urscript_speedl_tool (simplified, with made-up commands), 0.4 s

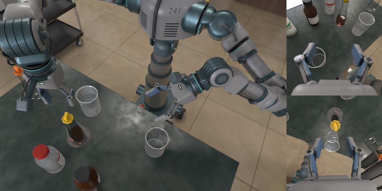R -224 457 303, 0 100 1, -100 0 6, 59. L 51 510 318, -80 57 -20, -28 -6 96, 85. Base. Camera 1553, 3 81 58, 100 -4 0

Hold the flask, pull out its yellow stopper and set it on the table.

right: speedl(in_tool([0.021, 0.015, 0.046, -0.01, 0.01, -0.27]), a=5)
right: rq_move(118)
left: speedl(in_tool([0.114, 0.055, 0.200, -0.11, 0.29, 0.20]), a=5)
left: rq_move(28)
set_base([0.000, 0.000, 0.000])
